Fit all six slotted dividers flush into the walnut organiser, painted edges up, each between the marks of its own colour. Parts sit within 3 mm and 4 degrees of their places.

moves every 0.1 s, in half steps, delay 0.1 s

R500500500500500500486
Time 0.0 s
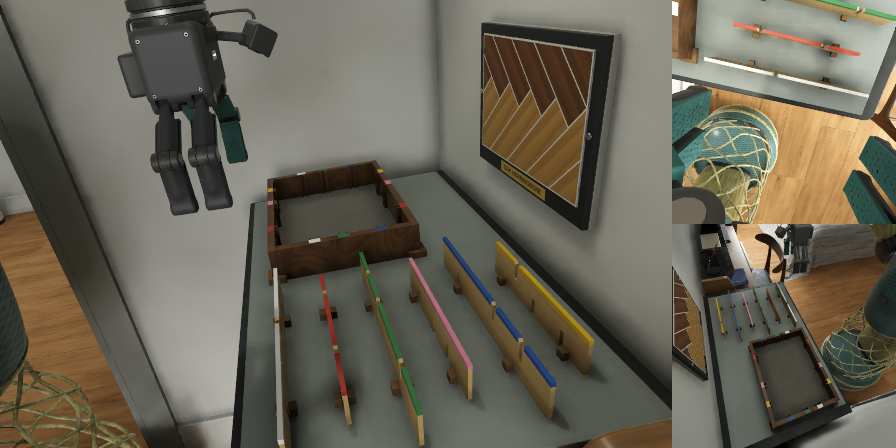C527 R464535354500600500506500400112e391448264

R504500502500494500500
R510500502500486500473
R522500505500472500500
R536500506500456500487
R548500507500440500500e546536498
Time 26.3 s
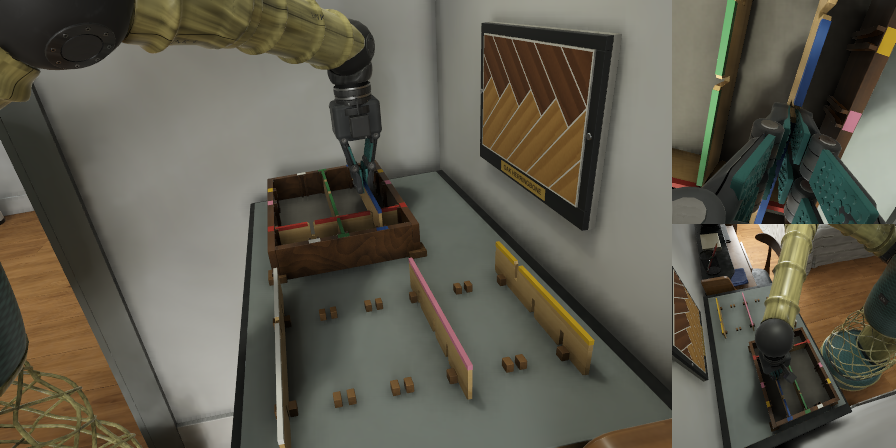C527 R502577445500600499599501513004e447489343

R500526500
R500520500
R500512500
R500508500
hold
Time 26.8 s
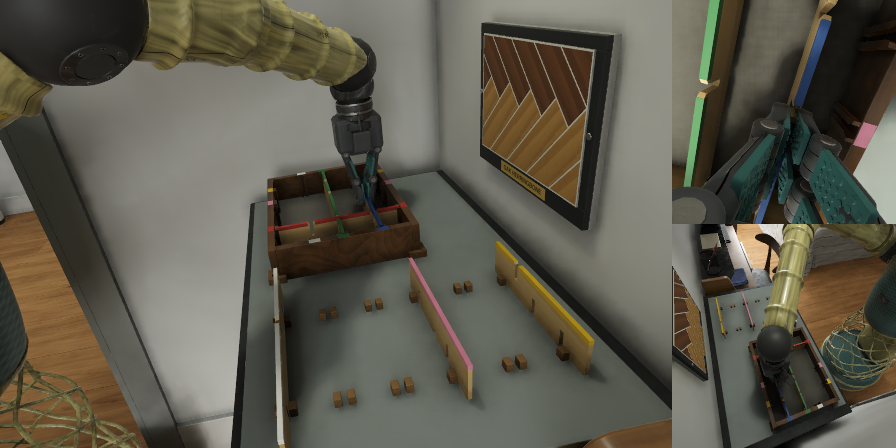C527 R502582445500600499599501513004e449492343

hold
hold
R498502501500500500529
hold
hold
hold
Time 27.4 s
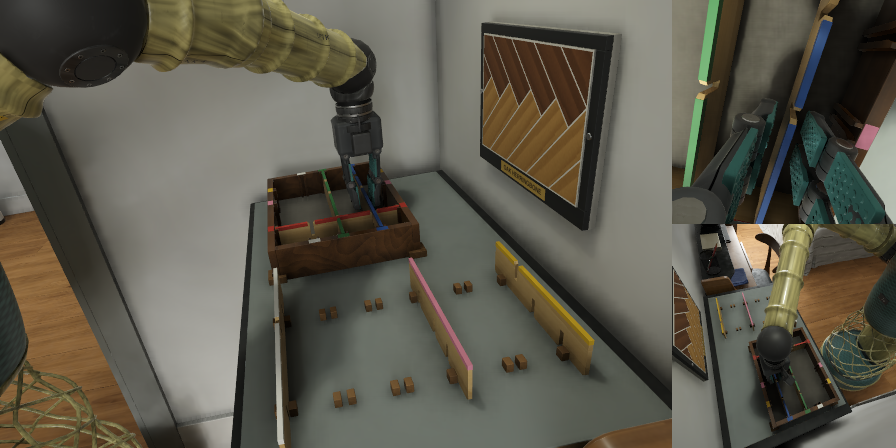C527 R502583445500600500599501513035e449492343

hold
hold
R502486499
R503462495
R510446481e493480482
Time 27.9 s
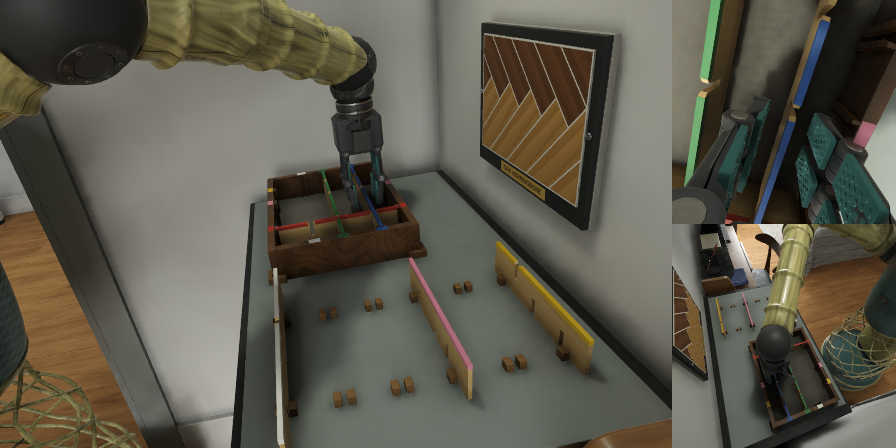C527 R502581444499600499599501513035e449492343

R523444462e494482468
R541462437e498490454
R556482414e504500442
R566496398e507512434
R568500391e506514432
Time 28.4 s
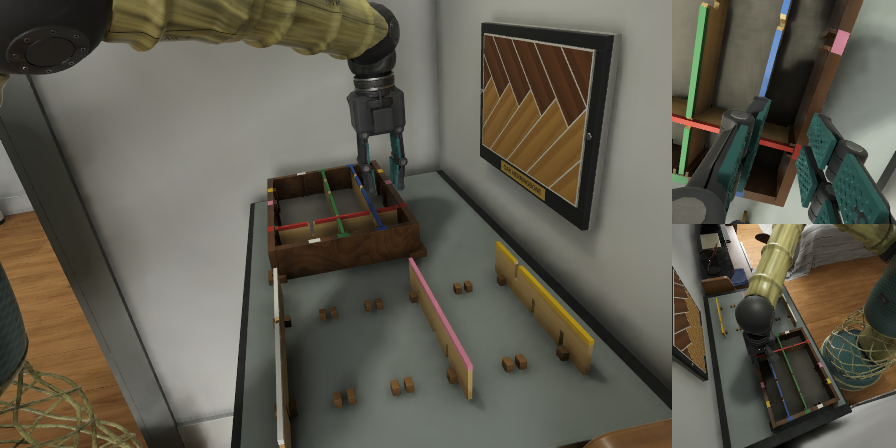C527 R513570428500600500599500513035e448488333

R569500390e504514436
R569498390e504516442
R571500391e502518446
R571500391e501518452
R569498392e502520456
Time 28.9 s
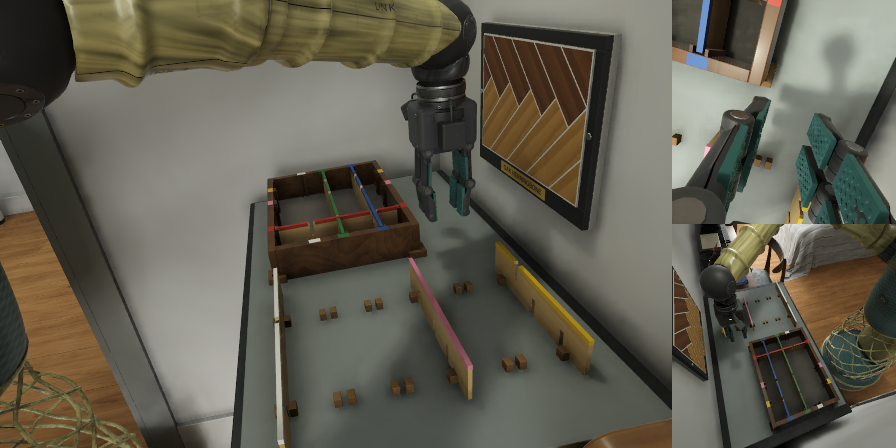C527 R532571398499600500599501513035e449493315

R566500395e503522463
R558502410e502520472
R545506429e503518482
R530506454e502514490
R515508480
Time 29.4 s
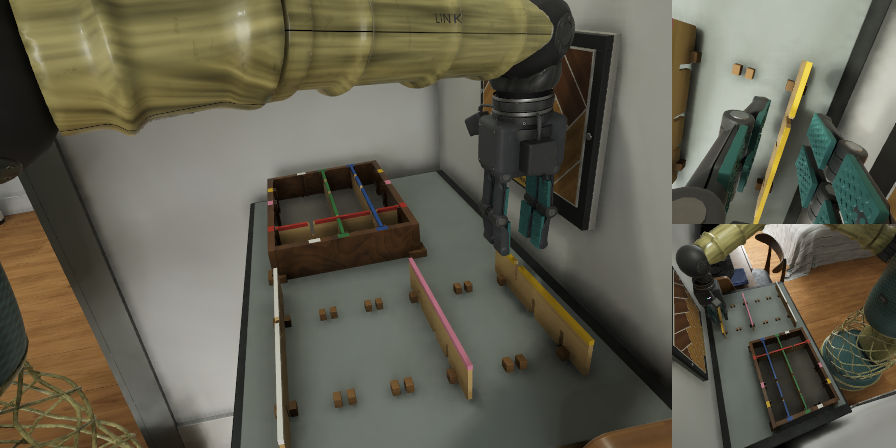C527 R547571373499600500599501513035e450498306

R505506493
hold
hold
hold
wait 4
R500512503
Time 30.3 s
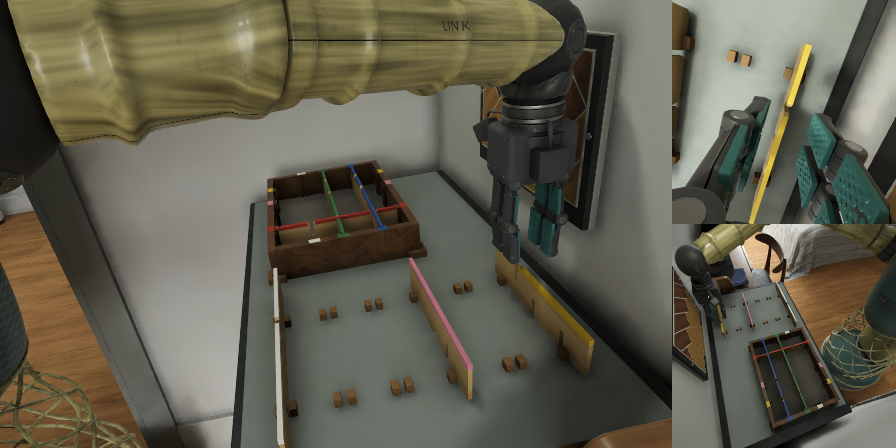C527 R548572372499600500599501513035e450500306

R498528501
R500542500
R502546499
R500538500
R498526501
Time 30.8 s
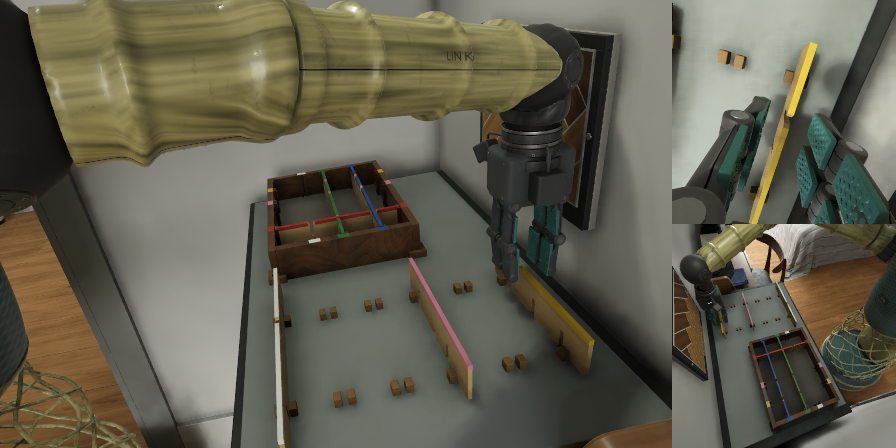C527 R549581372499600500599501513035e451503306

R500512500
R500504500
hold
hold
R500498500500500500465
hold
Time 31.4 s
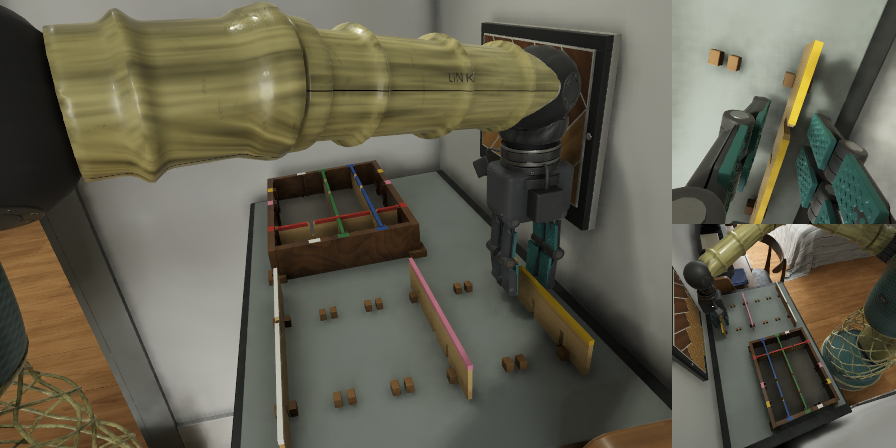C527 R548584372499600500599501513035e452504306

hold
R498500501
hold
hold
hold
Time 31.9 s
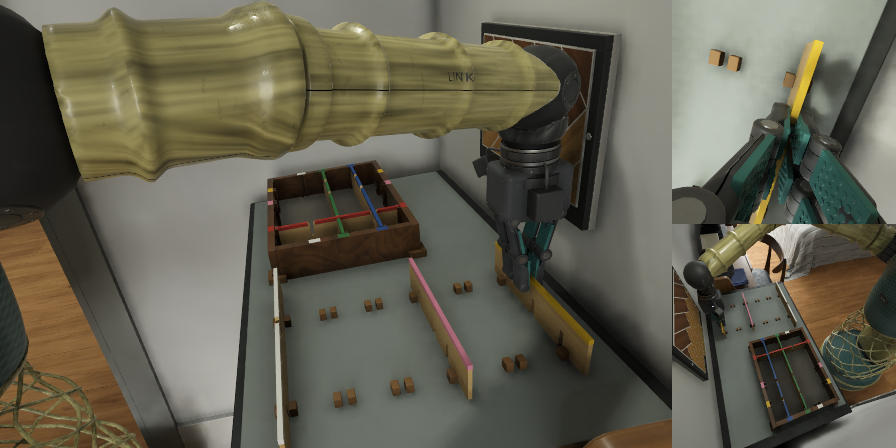C527 R548584372499600500599501513004e452504306

hold
R500474500e497494497
R498446501e495482497
R494420508500496500500e491470502
R486414517500492500500
R473434536500484500500
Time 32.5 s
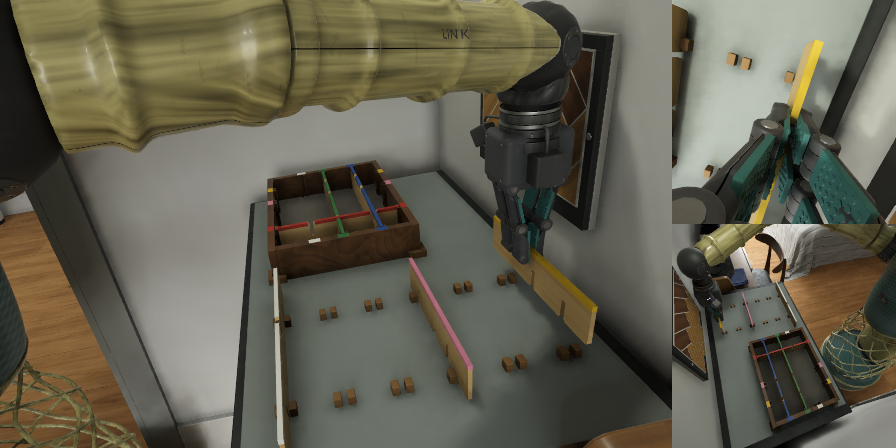C527 R548572373499600500599501515004e450501305

R454460557500472500500
R436484580497462500500
R425496594497454500500e497484518
R422500602498450501500e501494523
R420500601501452502500e501492526
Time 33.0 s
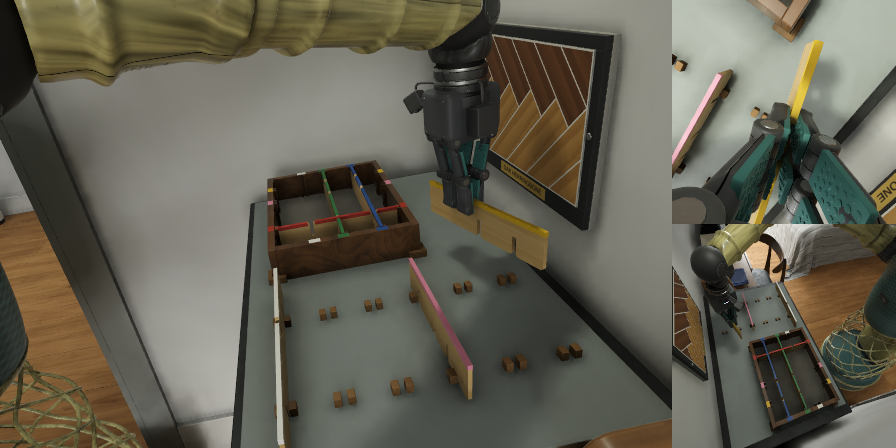C527 R532564392501600498588500547004e448492309

R420500601501452502500e500488534
R419498602500450500500e502492540
R419500602500450500500e503494544
R419502602500450500500e501496548
R417500601500450500500e503498553
